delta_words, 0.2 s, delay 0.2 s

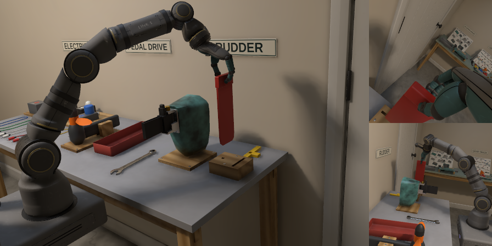R 97 213 1028, 11 99 13, 75 0 -66, 11, tips 13 26 104, 19 50 105, 5 49 105. Base. Camera 522, -3 31 95, 100 9 0

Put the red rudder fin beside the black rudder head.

R left 98 up 44 away 4 tipnear 1 tipleft 1 close 11t501515495i499493497m500493497 B500500500
